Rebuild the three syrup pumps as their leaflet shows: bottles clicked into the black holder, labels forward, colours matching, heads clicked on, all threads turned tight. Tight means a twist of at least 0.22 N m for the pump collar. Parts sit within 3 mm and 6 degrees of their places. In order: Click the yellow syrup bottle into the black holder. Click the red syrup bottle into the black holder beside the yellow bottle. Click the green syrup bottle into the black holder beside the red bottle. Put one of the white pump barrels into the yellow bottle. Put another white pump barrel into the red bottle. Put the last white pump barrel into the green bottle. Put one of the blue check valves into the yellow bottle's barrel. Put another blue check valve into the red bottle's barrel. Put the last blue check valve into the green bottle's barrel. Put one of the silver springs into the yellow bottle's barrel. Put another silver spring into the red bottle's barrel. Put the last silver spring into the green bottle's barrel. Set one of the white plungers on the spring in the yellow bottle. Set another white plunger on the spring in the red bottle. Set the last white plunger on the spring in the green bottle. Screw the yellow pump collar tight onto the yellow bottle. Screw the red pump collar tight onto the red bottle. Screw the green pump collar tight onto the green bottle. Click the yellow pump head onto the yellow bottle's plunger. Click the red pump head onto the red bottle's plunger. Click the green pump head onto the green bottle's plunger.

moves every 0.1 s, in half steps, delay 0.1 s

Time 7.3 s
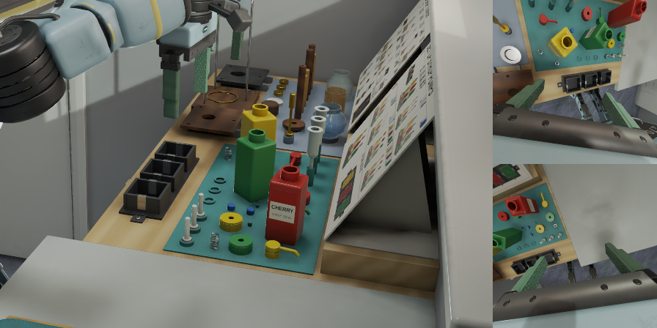C525 R484603523499600500471500404110e436575468 L496619638497591458454462420110e436594701

L508510463503524495500e539508481
L509504468506522494500e533500482
L509504473507522495500e535496479
L507504476510524494500e532492481
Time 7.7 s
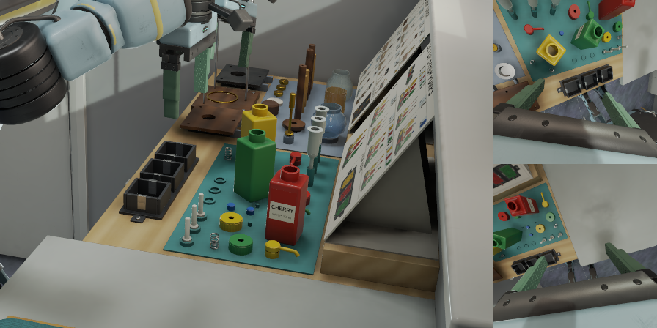C525 R484603523499600500471500404110e436576468 L498621630493593463437467430110e445595696

L509504480511524493500e530488480
L509502484511522493500e526484483
L508500486511520493500e524480482
L508500491513518494500e520480486
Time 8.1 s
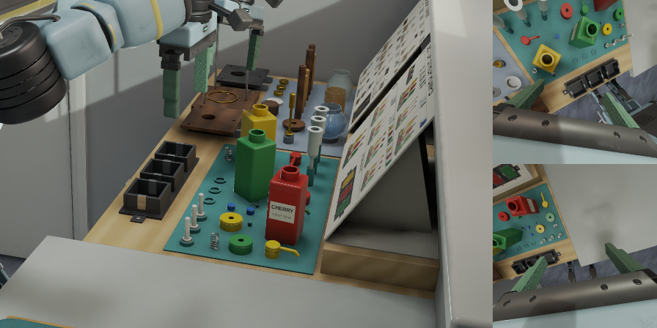C525 R484604523499600500471500404110e436576468 L500622626493596471426476438110e450593693

L509496492513518494500e522478482
L507496495513516494500e518478485
L509494496513516494500e517474487
L507494500513514494500e514478487
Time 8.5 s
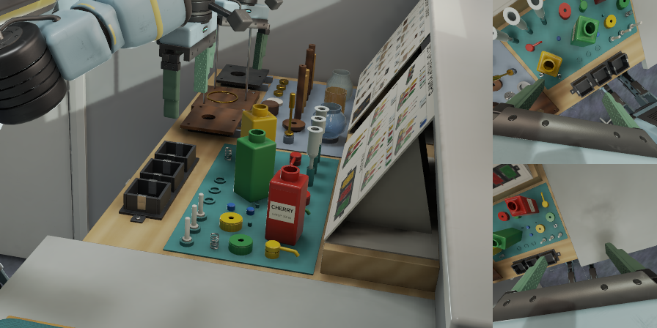C525 R484603523499600500471500404110e436576468 L502621625494598482417485446110e454589689

Re501500498 L506492501513512494500e511478488
L506492501512510495500e510478487
L508492502512510495500e509482489
L507494504509508496500e505480491
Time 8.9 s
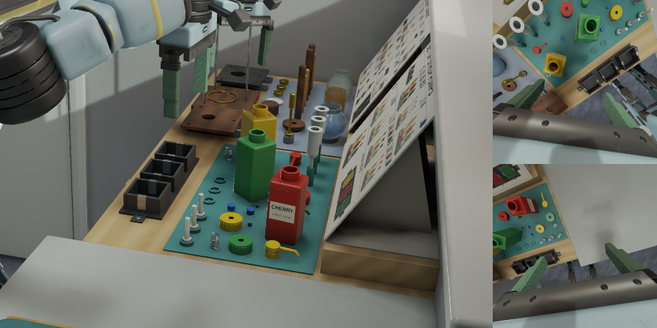C525 R484603523499600500471500404110e436576468 L504619625497600492412493453110e456584687

L504494505509506496500e504484493
L504492505506506497500
L502496504505504499500e504488493
L503496502505502499500
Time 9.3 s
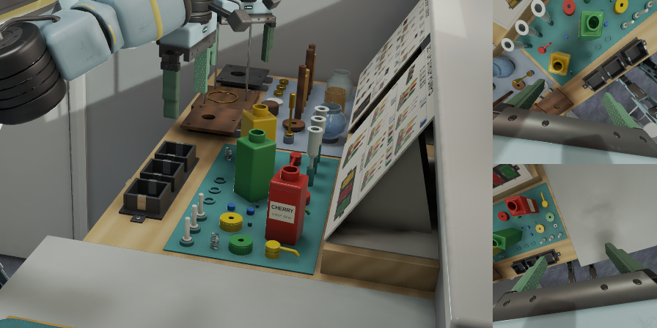C525 R484603523499600500471500404110e436576468 L505618626499600498410499457110e457580685

L502498501
L502498501501502498500
hold
L500500500500500500500
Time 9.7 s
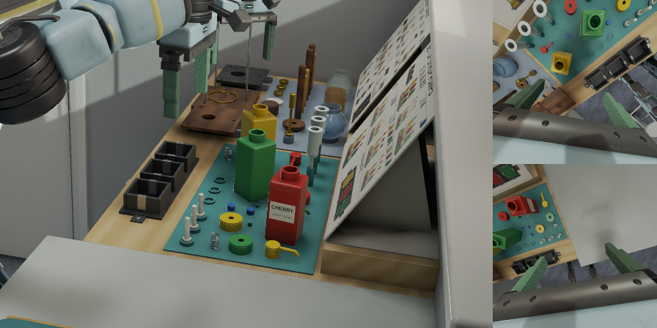C525 R484603523499600500471500404110e436576468 L505617626500600500409500458110e457579685

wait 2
R488500481e486488476 L504496500
R474500457e466476451 L511496502500500500488e502496497
R457498434e446466430 L526514503e507500492
R447500419e429462420 L540540507500500500467
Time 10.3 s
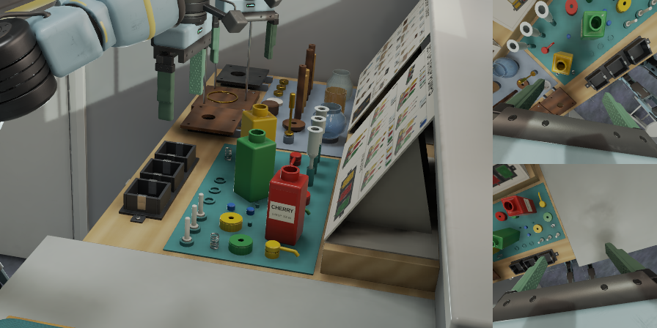C525 R480604517499600500471500404110e430571459 L507617626500600500409500458102e458579684

R446498414e419460421 L548564509
R444500413e422480427 L545584510
R445500415e426502432 L531572506
R443500414 L517548503
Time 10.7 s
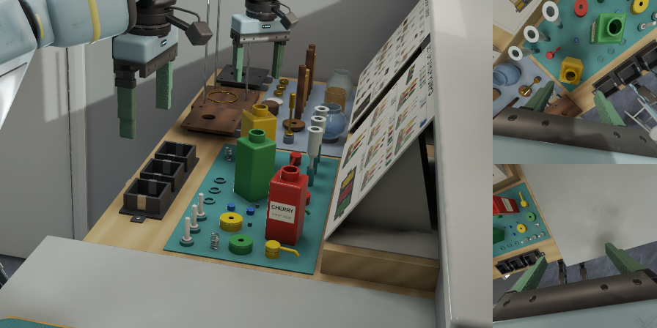C525 R469603500500600500471500404110e417566447 L515630628500600500409500458076e461582682

R444498413 L506520501
R445500415 L500508500
R455500430
R467500449
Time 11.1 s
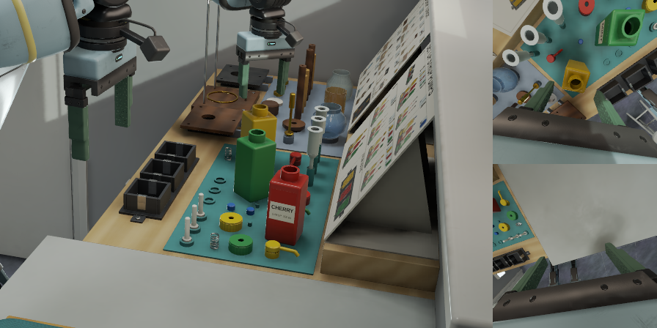C525 R458603482500600500471500404110e401570434 L518636628500600500409500458076e461584682

R482502471
hold
R500500500
hold
